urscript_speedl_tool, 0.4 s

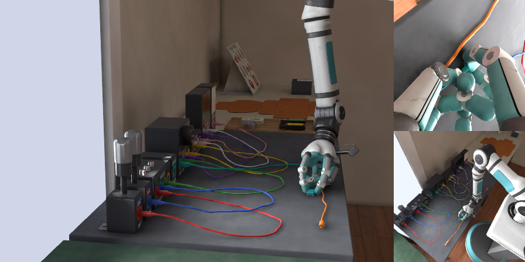R 315 517 1596, -27 73 -62, -96 -21 17, 19, tips 0 12 127, 22 -9 148, 13 20 148, 14 -9 106, 21 8 83. Base. Camera 519, 0 21 98, 100 0 0

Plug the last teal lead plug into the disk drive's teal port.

speedl(in_tool([0.002, 0.001, 0.000, 0.00, 0.00, 0.00]), a=5)
rq_move(216)
set_thumb([0.000, 0.001, -0.001])
set_index([0.009, 0.011, -0.001])
set_middle([0.016, -0.005, -0.003])
set_ring([0.000, 0.000, 0.000])
set_little([0.000, 0.000, 0.000])
set_base([0.000, 0.000, 0.000])
